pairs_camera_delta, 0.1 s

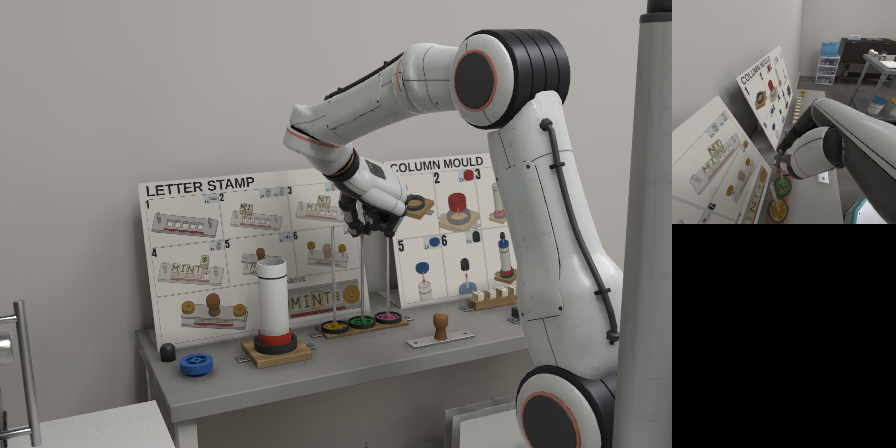R 49 6 1377, -16 68 72, 95 -9 30, 0, tips 21 56 177, 23 79 178, 9 61 100, -14 57 89, -30 56 81. Camera 515, -2 -97 -23

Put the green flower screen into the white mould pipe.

position x=+0 y=-6 z=-1 grip=+1 thumb thumb_x=+1 thumb_y=+7 thumb_z=-2 index index_x=+1 index_y=-7 index_z=-2 middle middle_x=+0 middle_y=+0 middle_z=-4 ring ring_x=+0 ring_y=+1 ring_z=-4 little little_x=+1 little_y=+1 little_z=-3
